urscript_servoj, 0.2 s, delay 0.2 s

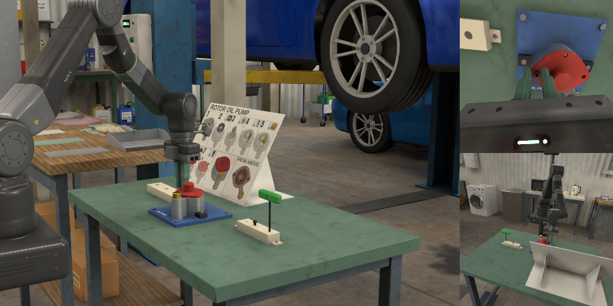R joints -28 54 74 0 52 -164, 596 208 884, 0 0 -100, 20 -98 0, 16. Torso joints 494. Base. Camera -172 -1338 1298, 51 84 -19, 86 -52 -1
servoj([-0.4833, 0.9371, 1.2943, -0.0006, 0.9118, -2.8633])
rq_move(219)
set_torso([0.494])
set_base([0.000, 0.000, 0.0000])

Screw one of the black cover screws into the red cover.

servoj([-0.4841, 0.9370, 1.2943, -0.0010, 0.9124, -2.8594])
rq_move(255)
set_base([0.000, 0.000, 0.0004])
